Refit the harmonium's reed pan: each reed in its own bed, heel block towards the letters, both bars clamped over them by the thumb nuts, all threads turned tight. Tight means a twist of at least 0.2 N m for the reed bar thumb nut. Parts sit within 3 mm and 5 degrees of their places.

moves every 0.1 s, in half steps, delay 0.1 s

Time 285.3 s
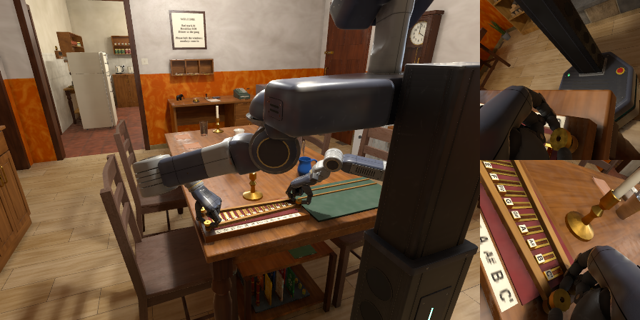C521 R562639490500600500411500545014t518526607i518566608m507545563r490542557l478542552e662593460 L475639454499600500406499535014t518474608i518435608m507455562r490457555l478458550e453566392

R500498500498408501500t499496499i499505499m500499506r500500503l501498503e500426578 L499498498502404499500t499505500m500502506r500501502l501503503e507518407
R500498500498408501500t500499499r500499503l500499502 L497498499502406499500t499501499m500502507r500502506l500502504
R500498500498406501500t500501499m500500506r500499507l501499505 L497498499500404500500i500499499m500501507r500501504l501502506e521516406
R499498498498404501500m500500506l500499504 L497498499501402502500t500498499m500500506r500502507
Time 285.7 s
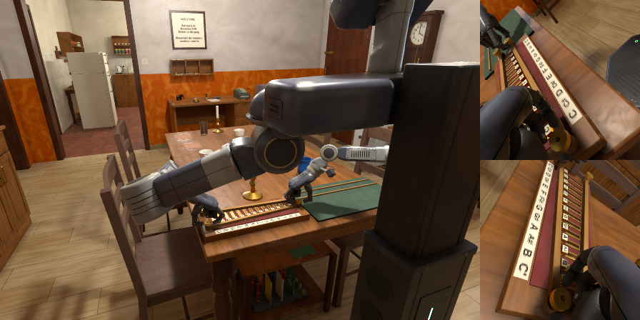C521 R562639490501600500403501477021t517522607i517571607m507544568r490541559l478540554e658581475 L475639454500600500407500463020t517479607i517429608m507457568r490459559l478460554e456570371

R498498497499406503500 L498498497501404502500r500501505l501500504e526500415
R500498496498408501500m500500503r500500502l500500502 L498498497502406499500m500500503r500501504
R501498497500418500500r500500502 L499498498500416500500r500500502l500500502
R501498497500428500500m500500501l501500502e431476532 L501500497500426500500
